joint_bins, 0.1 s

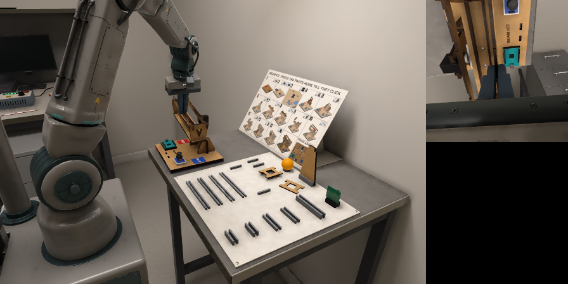R joints -12 20 33 105 -3 50 136, 422 339 1052, 0 20 -98, -100 2 0, 3. Torso joints 527. Base. Camera 123 -554 1370, 38 82 -43, 90 -43 -1

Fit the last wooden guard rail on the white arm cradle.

127 129 128 129 128 127 129 0 128 128 128 128
